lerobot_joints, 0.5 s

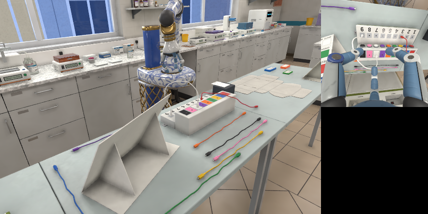R joints 29 30 -25 76 20 81 -119, 436 -335 306, 5 13 -99, 44 89 14, 60, tips 0 -38 146, 33 19 146, -33 19 147. Torso joints 582. Base. Camera 1212 -1096 593, -69 58 -42, 66 75 -4
{"j1.pos": 29.0, "j2.pos": 30.5, "j3.pos": -25.1, "j4.pos": 75.8, "j5.pos": 19.5, "j6.pos": 80.7, "j7.pos": -119.1, "grip.pos": 42, "thumb_x.pos": 0.0, "thumb_y.pos": -37.8, "thumb_z.pos": 146.4, "index_x.pos": 32.9, "index_y.pos": 19.1, "index_z.pos": 146.3, "middle_x.pos": -32.8, "middle_y.pos": 18.8, "middle_z.pos": 146.9, "t1.pos": 582.1, "forward.pos": 0.0, "left.pos": 0.0, "turn_left.pos": 0.0}

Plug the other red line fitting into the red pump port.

{"j1.pos": 23.2, "j2.pos": 28.8, "j3.pos": -27.0, "j4.pos": 77.4, "j5.pos": 19.4, "j6.pos": 80.2, "j7.pos": -103.4, "grip.pos": 42, "thumb_x.pos": 0.0, "thumb_y.pos": -37.8, "thumb_z.pos": 146.5, "index_x.pos": 32.9, "index_y.pos": 18.5, "index_z.pos": 146.1, "middle_x.pos": -32.8, "middle_y.pos": 18.9, "middle_z.pos": 147.4, "t1.pos": 582.1, "forward.pos": 0.0, "left.pos": -0.1, "turn_left.pos": 0.0}
